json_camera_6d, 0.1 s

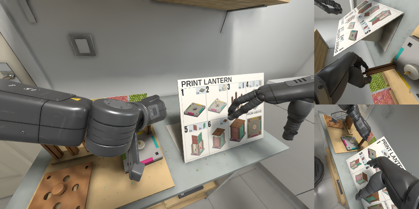R 262 53 273, -4 81 58, -82 -36 45, 96, tips 15 -12 123, 21 106 124, 4 106 125, -13 107 122, -28 104 102. L -33 34 384, -32 5 94, -92 21 -33, 13, tips 12 -27 124, 15 -66 125, 6 -44 65, -10 -42 58, -22 -41 52. Base. Head -10 21. Camera 397, 4 -81 -58
{"right": {"position": [0.262, 0.053, 0.273], "rotation": [-0.572, 0.455, -0.682, -0.819, -0.361, 0.446], "gripper": 0.096, "thumb": [0.015, -0.012, 0.123], "index": [0.021, 0.106, 0.124], "middle": [0.004, 0.106, 0.125], "ring": [-0.013, 0.107, 0.122], "little": [-0.028, 0.104, 0.102]}, "left": {"position": [-0.033, 0.034, 0.384], "rotation": [0.218, 0.976, 0.026, -0.921, 0.214, -0.327], "gripper": 0.013, "thumb": [0.012, -0.027, 0.124], "index": [0.015, -0.066, 0.125], "middle": [0.006, -0.044, 0.065], "ring": [-0.010, -0.042, 0.058], "little": [-0.022, -0.041, 0.052]}, "base": [0.000, 0.000, 0.000], "head": [-0.182, 0.370]}

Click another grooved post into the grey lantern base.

{"right": {"position": [0.262, 0.053, 0.274], "rotation": [-0.572, 0.456, -0.682, -0.819, -0.361, 0.446], "gripper": 0.096, "thumb": [0.015, -0.012, 0.123], "index": [0.021, 0.106, 0.124], "middle": [0.004, 0.106, 0.125], "ring": [-0.013, 0.107, 0.122], "little": [-0.028, 0.104, 0.102]}, "left": {"position": [-0.032, 0.014, 0.369], "rotation": [0.223, 0.975, 0.025, -0.919, 0.219, -0.328], "gripper": 0.015, "thumb": [0.014, -0.025, 0.124], "index": [0.014, -0.069, 0.125], "middle": [0.006, -0.044, 0.071], "ring": [-0.010, -0.040, 0.062], "little": [-0.021, -0.039, 0.058]}, "base": [0.000, 0.000, 0.000], "head": [-0.182, 0.370]}
